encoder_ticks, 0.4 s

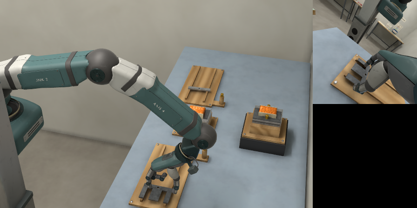R joints 82 70 62 86 -170, 113 -500 49, -10 0 -99, -1 100 0, 44, tips 15 7 124, 15 87 126, 6 43 74. Torso joints 739. Base. Camera -872 -790 1082, 78 25 -57, 30 -96 0
2977,2844,2753,3024,111,44,15,7,124,15,87,126,6,43,74,739,0,0,2048

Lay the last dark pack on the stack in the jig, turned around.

2976,2876,2730,3016,112,44,15,7,124,15,87,126,6,43,74,739,0,0,2048
